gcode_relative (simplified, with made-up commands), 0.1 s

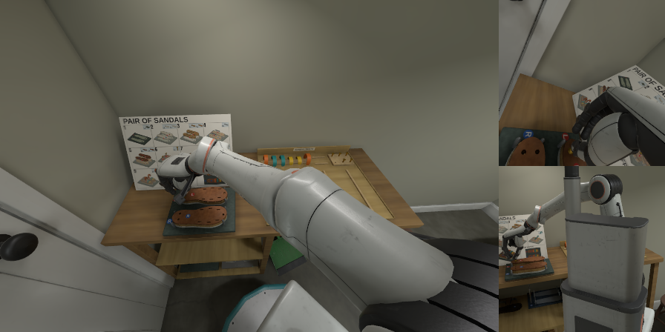R 86 649 881, -5 18 -98, -29 94 18, 10, tips 21 52 176, 34 83 178, 9 84 178, -14 57 94, -30 55 85. Base. Head 43 46. Camera -2 212 1389, 51 47 -72, 68 -73 0

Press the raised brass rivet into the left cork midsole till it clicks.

G91 G1 X0.0 Y1.3 Z-1.6 A-0.1 B0.3 C-0.1 S19.7
